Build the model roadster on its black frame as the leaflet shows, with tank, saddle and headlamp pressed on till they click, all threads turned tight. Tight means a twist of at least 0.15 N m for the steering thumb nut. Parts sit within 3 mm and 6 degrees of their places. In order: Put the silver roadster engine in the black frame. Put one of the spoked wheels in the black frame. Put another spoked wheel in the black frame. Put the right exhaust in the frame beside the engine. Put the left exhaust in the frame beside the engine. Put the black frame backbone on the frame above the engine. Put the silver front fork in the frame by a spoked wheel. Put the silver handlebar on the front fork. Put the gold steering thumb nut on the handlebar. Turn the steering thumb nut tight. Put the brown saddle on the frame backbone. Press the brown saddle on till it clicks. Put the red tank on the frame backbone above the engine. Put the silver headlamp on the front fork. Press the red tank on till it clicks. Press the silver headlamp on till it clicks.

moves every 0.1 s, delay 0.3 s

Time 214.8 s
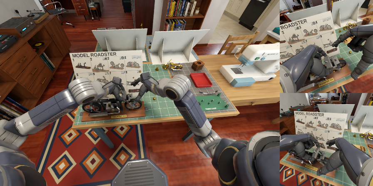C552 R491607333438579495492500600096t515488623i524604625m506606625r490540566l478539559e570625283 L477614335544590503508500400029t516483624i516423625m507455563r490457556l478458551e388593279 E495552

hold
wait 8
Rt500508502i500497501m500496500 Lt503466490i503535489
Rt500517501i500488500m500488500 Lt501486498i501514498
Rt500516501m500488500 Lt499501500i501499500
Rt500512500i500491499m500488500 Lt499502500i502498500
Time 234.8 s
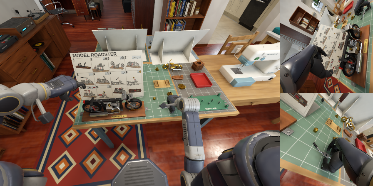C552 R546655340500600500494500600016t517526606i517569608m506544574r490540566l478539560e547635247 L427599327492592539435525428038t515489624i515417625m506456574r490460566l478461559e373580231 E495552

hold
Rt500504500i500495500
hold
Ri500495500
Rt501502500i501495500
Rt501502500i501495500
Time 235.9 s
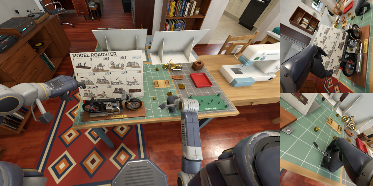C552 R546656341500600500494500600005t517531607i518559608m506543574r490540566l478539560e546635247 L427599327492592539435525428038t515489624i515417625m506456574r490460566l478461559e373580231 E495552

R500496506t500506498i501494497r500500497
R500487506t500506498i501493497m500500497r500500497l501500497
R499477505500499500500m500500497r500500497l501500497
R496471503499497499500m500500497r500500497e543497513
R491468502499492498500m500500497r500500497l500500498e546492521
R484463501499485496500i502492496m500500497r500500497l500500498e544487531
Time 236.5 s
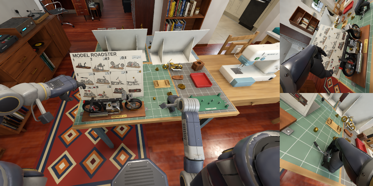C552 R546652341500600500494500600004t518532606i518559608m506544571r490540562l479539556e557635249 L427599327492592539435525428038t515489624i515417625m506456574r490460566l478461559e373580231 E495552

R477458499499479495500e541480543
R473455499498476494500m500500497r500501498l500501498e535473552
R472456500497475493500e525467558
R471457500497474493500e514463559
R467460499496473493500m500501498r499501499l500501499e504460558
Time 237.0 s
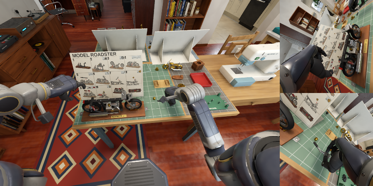C552 R538630340507600500469502595004t518533606i519559608m506544566r491540558l479539553e582624273 L426599327492592539435525428038t515489624i515417625m506456574r490460566l478461559e373580231 E495552

R461467498495472493500e499452557
R455475499495472492500e496444553
R450485498494473492500r500502499l500501500e488447546
R447494498493474493500e472459538
R446498498493475493500e459472531
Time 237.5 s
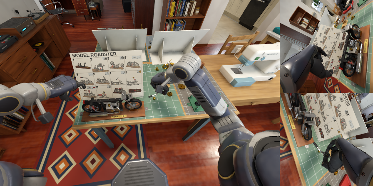C552 R519608338522598501427515567004t518533606i519559608m506545563r490541557l478541551e584598306 L426599327492592539435525428038t515489624i515417625m506456574r490460566l478461559e373580230 E495552

R446498498493476493500e451476526
R446496498492476494500e447476521
R449497498492477494500
R456503499492479494500
R469511500493482495500
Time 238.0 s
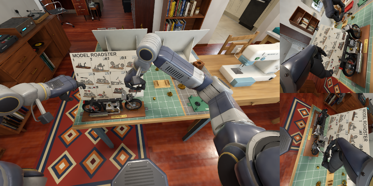C552 R490603336536593503409534523004t518533606i519559608m506545563r490543556l478542551e560581323 L427599327492592539435525428038t515489624i515417625m506456574r490460566l478461559e373580230 E495552

R489517501496490497500
R503518502
R506512503500500501500
hold
hold
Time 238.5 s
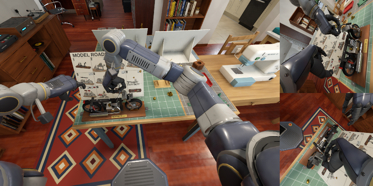C552 R475607335544590504411544490004t518533606i519559608m506545563r490543556l478542551e546578325 L427599327492592539435525428038t515489624i515417625m506456574r490460566l478461559e374580230 E495552

hold
hold
R501502502500501504500
R501503501501502507500
hold
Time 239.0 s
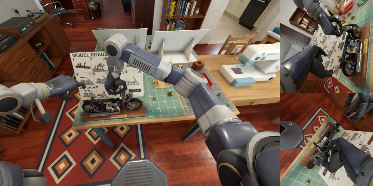C552 R475609335543590504410543490004t518533606i519559608m506545563r490543556l478542551e546579325 L427599327492592539435525428038t515489624i515417625m506456574r490460566l478461559e373580230 E495552

R501502502
R501503502
R501505502
R502505502
R503504502
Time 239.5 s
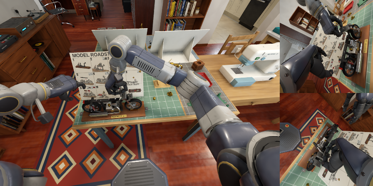C552 R475609335537593504408537492004t518533606i519559608m506545563r490543556l478542551e548581324 L427599327492592539435525428038t515489624i515417625m506456574r490460566l478461559e373580230 E495552

R503505502
R502506502
R502506502
R502506502
R502506502
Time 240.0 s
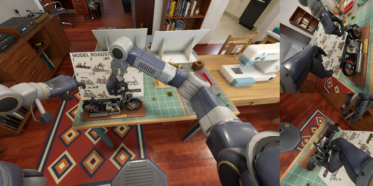C552 R476612335537593504408538492004t518533606i519559608m506545563r490543556l478542551e550583324 L427599327492592539435525428038t515489624i515417625m506456574r490460566l478461559e373580230 E495552

R502506502
R502504502
Re504496501
hold
hold
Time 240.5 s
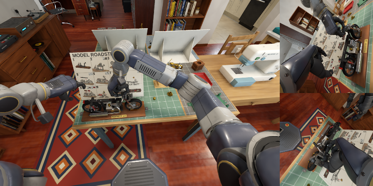C552 R477614335537593504408538492004t518533606i519559608m506545563r490543556l478542551e551584323 L427599327492592539435525428038t515489624i515417625m506456574r490460566l478461559e373580230 E495552

Rt500504498i500494497
Rt500501499i500498499
Rt500499500i500501500
Rt500497500i501502500
Rt500496500i500503500
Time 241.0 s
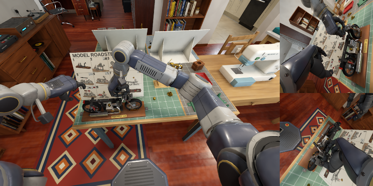C552 R477614335537593504408538492005t518533606i519559608m506545563r490543556l478542551e551584323 L427599327492592539435525428038t515489624i515417625m506456574r490460566l478461559e373580230 E495552

Rt500495502i500504500
Rt500498500i499505500m500499502r500499502l500499501
Rm500499506r500497503l501498503
Rt499501499m500499508r500498506l500499503
Rm500499507r500499504l501499505
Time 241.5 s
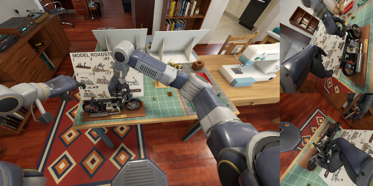C552 R477614335537593504408538492012t518528607i519564608m506545563r490543556l478542551e551584323 L427599327492592539435525428038t515489624i515417625m506456574r490460566l478461559e373580230 E495552

R500501502m500500505r500500503
Ri499500499m500500503r500500502l500500503
Rm500501502r500500502l500500502
R500500501r500500502l500500502
R499498501r500500502 L502500501
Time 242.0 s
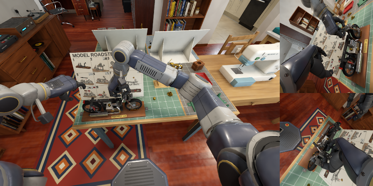C552 R477614335537593504408538492012t517528606i518566608m506543572r490540562l479540557e551584323 L427599327492592539435525428038t515489624i515417625m506456574r490460566l478461559e373580230 E495552

R496492501r500500502 L509495498500503500500
R493484501l500499501 L516488495499506500500
R493476500500501502500 L524480492498508500500
R499472498502502503500 L531474489498510500500e494479505
R516471495505504506500 L535472488499512500500e495477509
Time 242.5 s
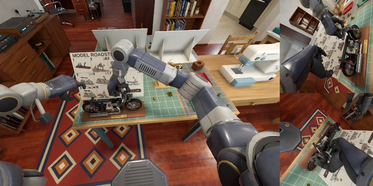C552 R476612335537593504408538492012t517528606i517566607m506544574r490540565l478540559e550582324 L428598326493592539434525429038t515489624i515417625m506456574r490460566l478461559e373580231 E495552

R533473492508506510500 L535472487499512500500e496478511
R543476490509507513500 L534473488499512500500e497481513
R547478489509508513500 L532475489499511500500e498482514
R547478489509508513500 L524481492499508499500e500485510
R546479489508508513500 L515488496499506499500e500490504
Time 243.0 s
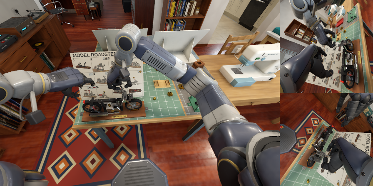C552 R483595332526596511403526502012t517528606i517566607m506544574r490540566l478539560e563581323 L446582319501593538420523445038t515489624i515417625m506456574r490460566l478461559e370566243 E495552

R545479490507508514500e548508473 L508494499
R545479490507508514500e552505467
R545481489507508513500 L501501502500500500500
R542482490506507513500
R532486494504505510500
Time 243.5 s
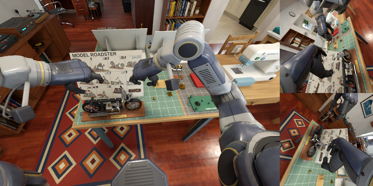C552 R508583326503597526402498520012t517528606i517566607m506544574r490540566l478539560e590588309 L455574315505593536414523454038t515489624i515417625m506456574r490460566l478461559e370561249 E495552

R521491497502504507500
R510496500
hold
hold
hold
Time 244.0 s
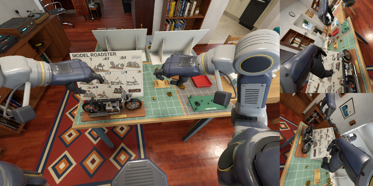C552 R524574321488593536407477529012t517528606i517566607m506544574r490540566l478539560e598597296 L455574315505593536414523454038t515489624i515417625m506456574r490460566l478461559e369561250 E495552

hold
B499505500
B497514500
B495525499
B494534499
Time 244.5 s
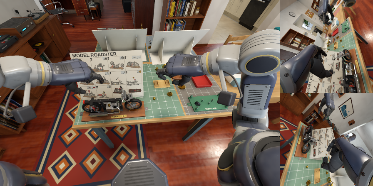C552 R525574321488593535407477529012t517528606i517566607m506544574r490540566l478539560e597596296 L455574315505593536414522454038t515489624i515417625m506456574r490460566l478461559e369561249 E495552

B492542499
B490549499
B489555498
B489560498
B488563498
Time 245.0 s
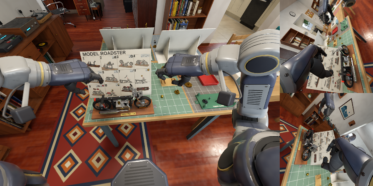C552 R524574321488593535407477529012t517528606i517566607m506544574r490540566l478539560e600596297 L455574315505593536414522454038t515489624i515417625m506456574r490460566l478461559e372561249 E495552

L498502502 B488564498
B488564498
B488562498
B489559498
B490554499
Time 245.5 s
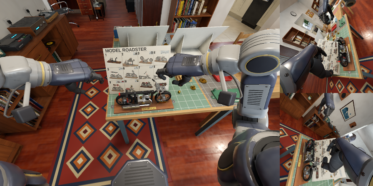C552 R525574321488593535407477529012t517528606i517566607m506544574r490540566l478539560e598596296 L455574315505593536414523454038t515489624i515417625m506456574r490460566l478461559e370561249 E495552

B491547499
B492540499
R504502502500500501500 B494532499
B496522499
B498512500
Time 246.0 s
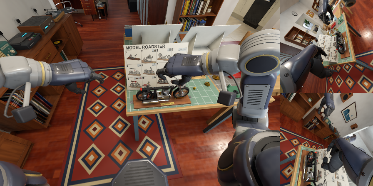C552 R525574321489593535407478529012t517528606i517566607m506544574r490540566l478539560e599596296 L455574315505593536414523454038t515489624i515417625m506456574r490460566l478461559e371561250 E495552

B499504499
B500504494
B500509487
B500515481
B500520475
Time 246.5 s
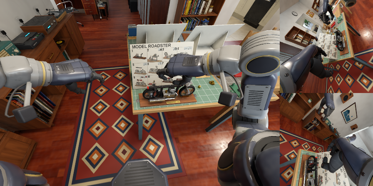C552 R525574321488593535407477529012t517528606i517566607m506544574r490540566l478539560e598597296 L455574315505593536414522454038t515489624i515417625m506456574r490460566l478461559e369560250 E495552

B501525468
B501530461
B501535455
B502539449
B503542444
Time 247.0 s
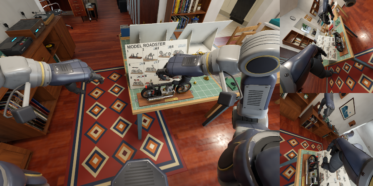C552 R525574321488593535407477529012t517528606i517566607m506544574r490540566l478539560e598597298 L455574315505593537414523454038t515489624i515417625m506456574r490460566l478461559e371561248 E495552

B503546440
B503550435
B503553431
B503556427
B504558424
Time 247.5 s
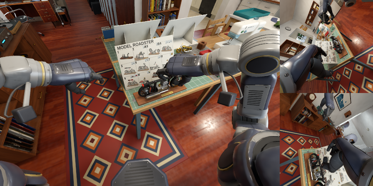C552 R525574321488593535407477529012t517528606i517566607m506544574r490540566l478539560e597597296 L455574315505593536414522454038t515489624i515417625m506456574r490460566l478461559e369561250 E495552

B505560422
B505561420
R496501499 B507563415
B506564417
B504564418
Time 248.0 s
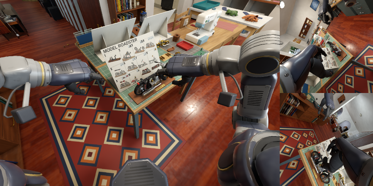C552 R523575320487593535407476530012t517528606i517566607m506544574r490540566l478539560e594596293 L454574313504593536414522454038t515489624i515417625m506456574r490460566l478461559e366562245 E495552

B504563418
B504562419
B505561420
B505559422
B505558424
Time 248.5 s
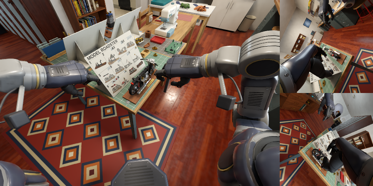C552 R523574319488593535407477529012t517528606i517566607m506544574r490540566l478539560e596595295 L453574313505593537414523454038t515489624i515417625m506456574r490460566l478461559e367563245 E495552

B504556427
B503553431
B502549435
B502545440
B502542445
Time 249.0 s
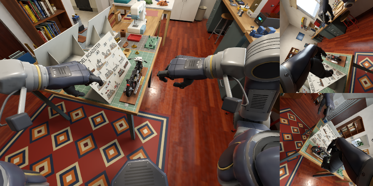C553 R525574317488593535407477529012t517528606i517566607m506544574r490540566l478539560e600596290 L456574310505593536414523454038t515489624i515417625m506456574r490460566l478461559e370561242 E495552

B502539450
B501534455
B501529461
B501525468
B501520475
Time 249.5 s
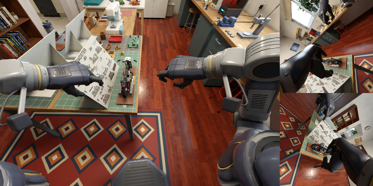C553 R525574317488593535407477529012t517528606i517566607m506544574r490540566l478539560e600596290 L456574310505593536414523454038t515489624i515417625m506456574r490460566l478461559e371561241 E495552

B500514481
B500509487
B500505494
B500503499
B500507499
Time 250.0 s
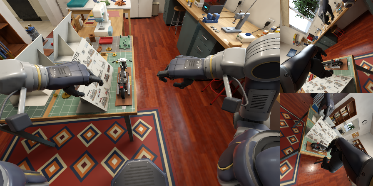C553 R525574317488593535407477529012t517528606i517566607m506544574r490540566l478539560e600596290 L456574310505593536414523454038t515489624i515417625m506456574r490460566l478461559e370561241 E495552

B500514497
B500521496
B500527495
B500533493
B500538492
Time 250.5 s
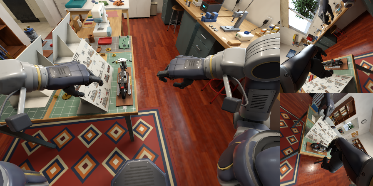C553 R525574317487593535407476529012t517528606i517566607m506544574r490540566l478539560e599596290 L455574310505593536414522454038t515489624i515417625m506456574r490460566l478461559e369561241 E495552

B500543491
B501547490
B501552489
B500556488
B500560487
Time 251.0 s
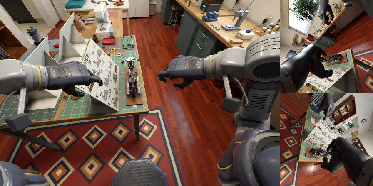C553 R525574317488593535407477529012t517528606i517566607m506544574r490540566l478539560e598596290 L455574310505593536414522454038t515489624i515417625m506456574r490460566l478461559e369561242 E495552

B501563487
B501565486
B501567486
B501568486
B501569486
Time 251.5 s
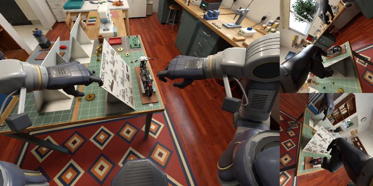C553 R525574317488593535407477529012t517528606i517566607m506544574r490540566l478539560e599596290 L455574310505593536414523454038t515489624i515417625m506456574r490460566l478461559e370561242 E495552

B501569485
B501568485
B501567486
B501566487
B500563487
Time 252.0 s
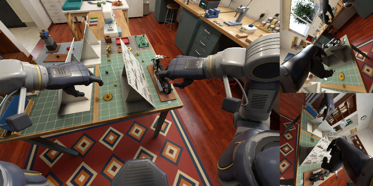C553 R525574317488593535407477529012t517528606i517566607m506544574r490540566l478539560e599596290 L456574310505593536414523454038t515489624i515417625m506456574r490460566l478461559e370561242 E495552

B500560487
B501557488
B501553489
B500548490
B500544490
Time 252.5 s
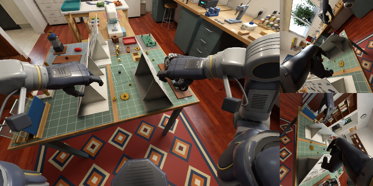C553 R525574317488593535407477529012t517528606i517566607m506544574r490540566l478539560e602596291 L456574310505593536414523454038t515489624i515417625m506456574r490460566l478461559e373561241 E495552

B500539491
B500533493
B500527495
B501522496
B501515497
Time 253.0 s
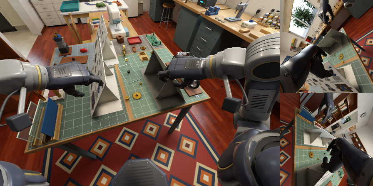C553 R525574317488593535407477529012t517528606i517566607m506544574r490540566l478539560e600596290 L456574310505593536414523454038t515489624i515417625m506456574r490460566l478461559e371561242 E495552

B500509498
hold
hold
hold
hold
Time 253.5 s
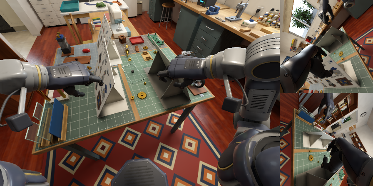C553 R525574317488593535407477529012t517528606i517566607m506544574r490540566l478539560e600596290 L456574310505593536414523454038t515489624i515417625m506456574r490460566l478461559e371561241 E495552

hold
hold
hold
hold
hold
